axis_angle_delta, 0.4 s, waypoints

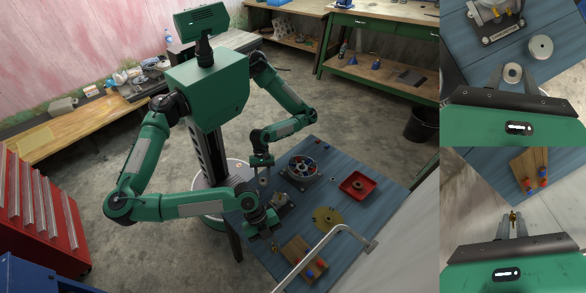R 677 -241 148, 58 1 -82, 31 92 23, 14. L 419 -28 36, 44 -34 -83, -62 -79 0, 42. Base. Camera 812 -440 885, -60 34 -72, 60 79 -14

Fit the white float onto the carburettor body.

right position: 0.0 0.0 0.0; gripper: 0.0
left position: 4.5 -1.4 9.4; rotation: -0.01 0.03 1.00 2.7; gripper: 4.0
base: 0.0 0.0 0.0
